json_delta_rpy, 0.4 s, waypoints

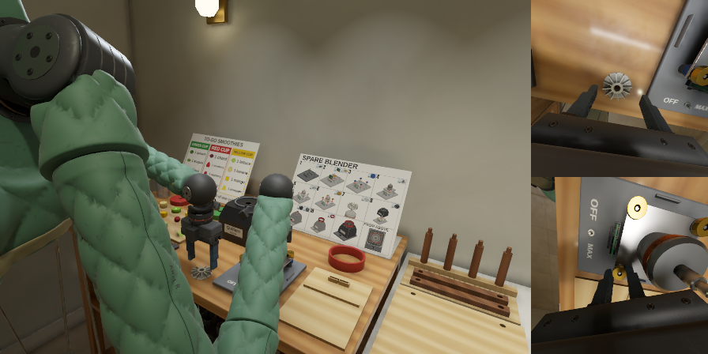R 385 -493 69, -1 1 -100, 99 16 -1, 23. L 380 -291 48, 0 -1 -100, -29 -96 1, 74. Base. Camera -314 -654 524, 93 25 -28, 27 -96 3

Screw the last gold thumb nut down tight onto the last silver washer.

{"right": {"position": {"x": 1.0, "y": 1.0, "z": 0.3}, "rotation": {"roll": -0.2, "pitch": 0.0, "yaw": -38.1}, "grip": 0.30}, "left": {"position": {"x": -0.1, "y": -0.1, "z": -0.2}}, "base": {"forward": 0.0, "left": 0.1, "turn_left": 0.0}}
